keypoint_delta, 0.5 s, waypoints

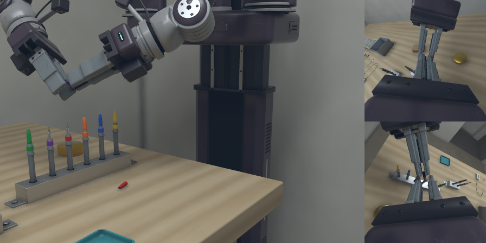R -210 92 677, 57 63 -53, -25 -48 -84, 20. L -180 77 675, -89 45 1, 25 47 85, 6. Camera 251, 0 22 98, 100 1 0

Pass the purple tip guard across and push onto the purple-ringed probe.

R501497501495491484505509517 L500500500499498496501502504
